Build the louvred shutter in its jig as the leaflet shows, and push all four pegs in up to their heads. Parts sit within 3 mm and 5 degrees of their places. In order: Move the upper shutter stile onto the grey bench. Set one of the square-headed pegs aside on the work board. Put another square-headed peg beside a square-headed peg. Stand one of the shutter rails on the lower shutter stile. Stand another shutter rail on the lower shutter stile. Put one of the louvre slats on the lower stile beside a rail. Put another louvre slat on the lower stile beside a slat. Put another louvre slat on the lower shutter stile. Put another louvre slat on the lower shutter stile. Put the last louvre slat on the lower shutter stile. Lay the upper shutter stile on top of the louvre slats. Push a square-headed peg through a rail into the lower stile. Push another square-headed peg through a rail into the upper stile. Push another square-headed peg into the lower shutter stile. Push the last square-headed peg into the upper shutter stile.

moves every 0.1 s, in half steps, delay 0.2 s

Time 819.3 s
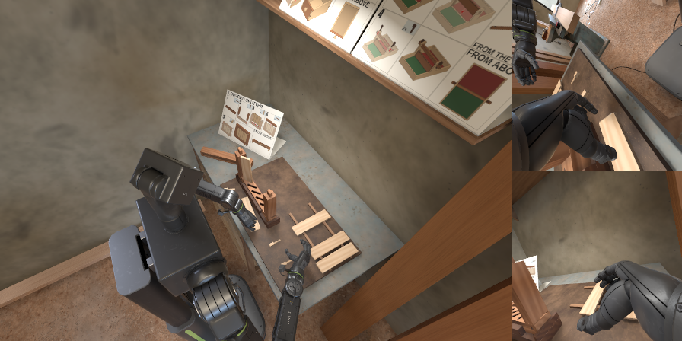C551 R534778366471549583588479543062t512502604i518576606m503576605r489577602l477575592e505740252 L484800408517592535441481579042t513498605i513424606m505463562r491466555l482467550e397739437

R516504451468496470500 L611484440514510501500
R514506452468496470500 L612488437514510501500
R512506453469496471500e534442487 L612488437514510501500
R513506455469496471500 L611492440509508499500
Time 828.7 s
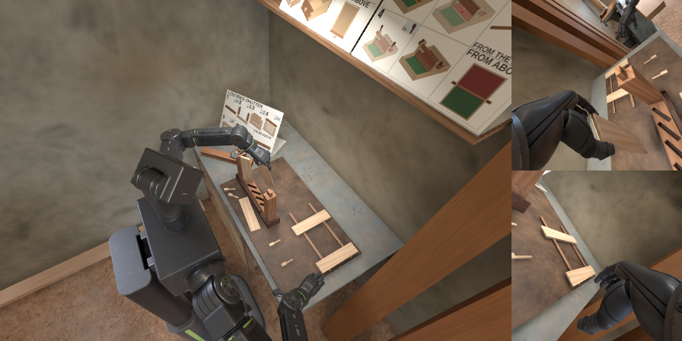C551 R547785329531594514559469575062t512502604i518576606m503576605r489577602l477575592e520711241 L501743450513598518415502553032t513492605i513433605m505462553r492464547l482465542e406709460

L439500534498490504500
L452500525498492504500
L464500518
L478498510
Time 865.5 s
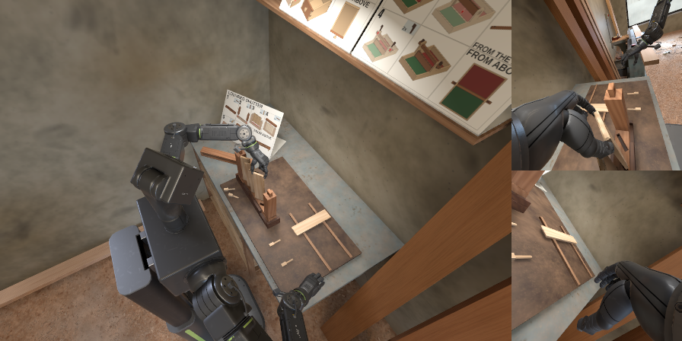C551 R547785329531594514559469575062t512502604i518576606m503576605r489577602l477575592e520711241 L497748441485594469410501545032t513491605i513431606m505462553r492464547l482465543e410702462

L499520498
L499524498
L499526498
L497520499
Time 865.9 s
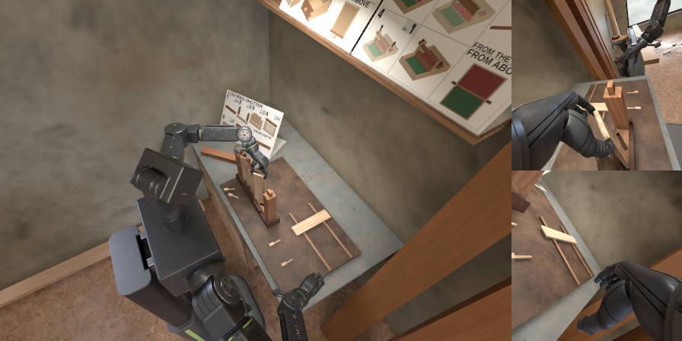C551 R547785329531594514559469575062t512502604i518576606m503576605r489577602l477575592e520711241 L497750441485594468410501545032t514491605i513431606m505462553r492464547l482465543e410703462

hold
hold
hold
L499486498
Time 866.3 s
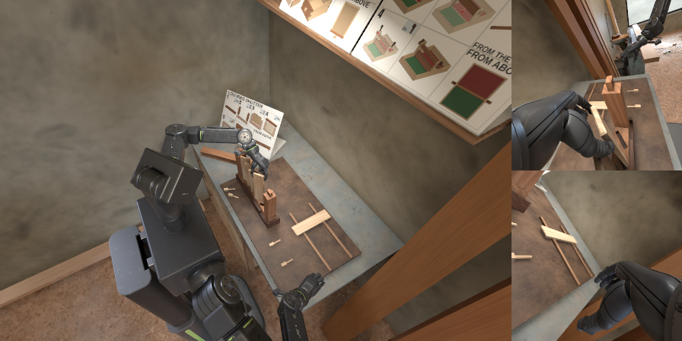C551 R547785329531594514559469575062t512502604i518576606m503576605r489577602l477575592e520711241 L497753442486594469410501545031t514491605i513431605m505462553r492464547l482465543e411704462

L498472501
L498472501
hold
hold
hold
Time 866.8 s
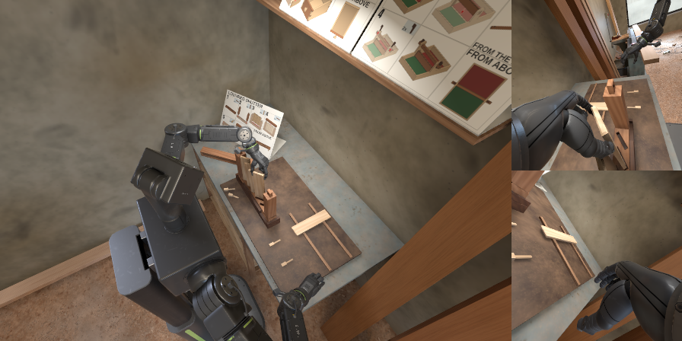C551 R547785329531594514559469575062t512502604i518576606m503576605r489577602l477575592e520711241 L497750442485594469410501545032t513491605i513431606m505462553r492464547l482465543e410703462

hold
L499500498
L499502498
L498504497502500499500
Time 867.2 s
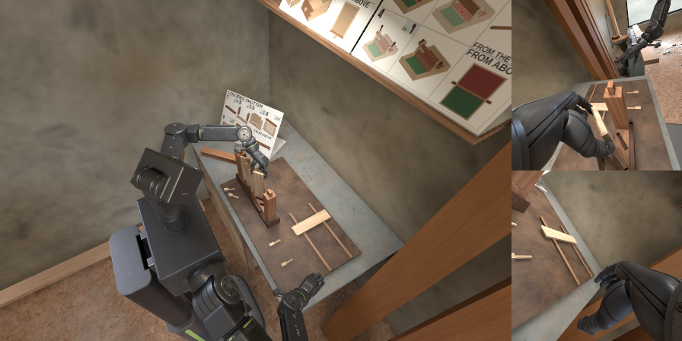C551 R547785329531594514559469575062t512502604i518576606m503576605r489577602l477575592e520711241 L497749442485594469410501545032t513491605i513431606m505462553r492464547l482465543e410703462

L498504497
L498504497503500498500
L498506497
L498506497503502498500
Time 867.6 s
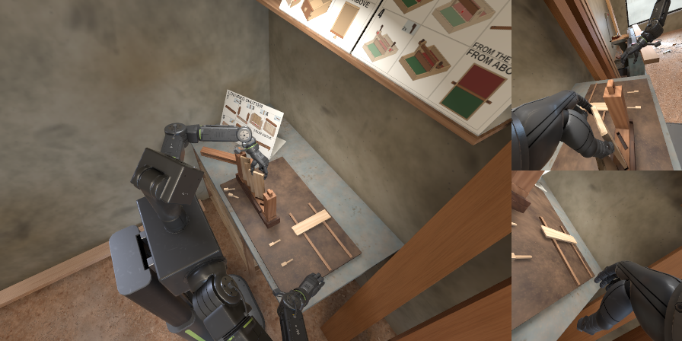C551 R547785329531594514559469575062t512502604i518576606m503576605r489577602l477575592e520711241 L497750442486594469411501545032t513491605i513431606m505462553r492464547l482465543e410703462

hold
L497504499
L497506499
L499510498
